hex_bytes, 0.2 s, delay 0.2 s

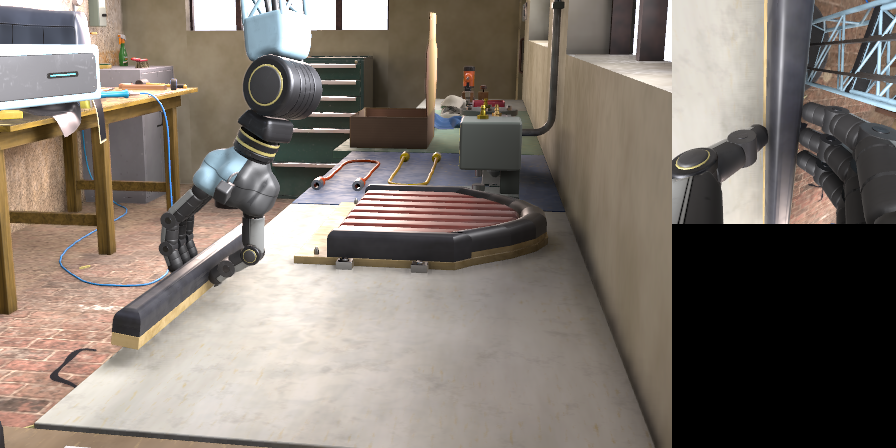R -194 324 1215, -44 89 9, -88 -45 17, 32, tips 0 -29 176, 30 26 178, 0 26 178, -30 26 178. Camera 394, 0 22 98, 100 0 0

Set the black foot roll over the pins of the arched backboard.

6937F07607F5759954E5D8008117F98007EE8018007F47F88007F2801
